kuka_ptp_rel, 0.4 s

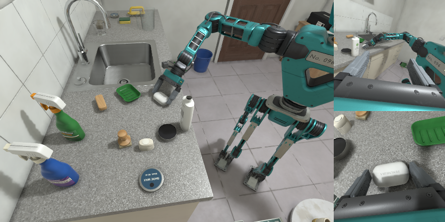R joints 94 100 -109 107 -118 33 32, 448 -533 29, 71 -12 -69, -17 -99 -1, 94. L joints 46 29 -16 110 -56 79 -30, 372 61 286, -24 -97 -7, -97 23 12, 94. Torso joints 197. Camera 911 -161 587, -54 -39 -75, -60 80 1

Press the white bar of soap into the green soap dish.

R: PTP_REL {A1 -0.26, A2 -0.29, A3 -0.30, A4 -0.39, A5 -0.28, A6 -0.59, A7 0.30}
R: GRIP(54.0)
